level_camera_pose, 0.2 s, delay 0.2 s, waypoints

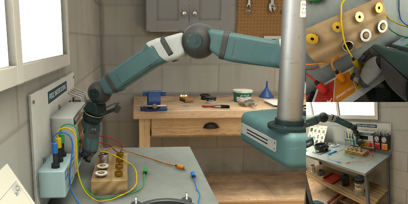R -238 382 1222, -44 62 64, 8 74 -66, 1, tips 18 35 105, 19 58 107, 6 45 63. Base. Camera 463, 0 17 99, 100 0 0
R440596556456562564508574434001t500500500i500500500m500500500 B500500500

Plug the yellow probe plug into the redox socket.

R440595556455562564509574434000t501513494i503486491
